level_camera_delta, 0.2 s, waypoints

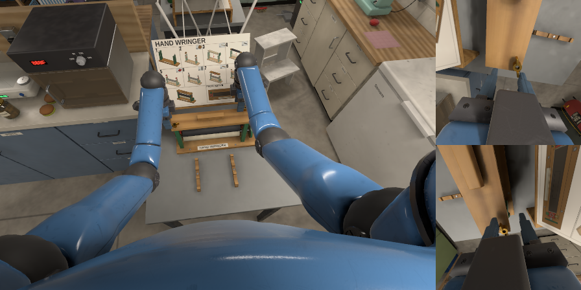R 97 696 584, -1 100 0, -13 -1 99, 46. L -213 696 491, 0 100 0, 12 0 -99, 46. Base. Head -7 62. Camera 930, 0 88 47, 100 0 0

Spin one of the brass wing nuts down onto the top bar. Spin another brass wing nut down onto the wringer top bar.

R495500517500499500499 L493500517500499500499 B500500500
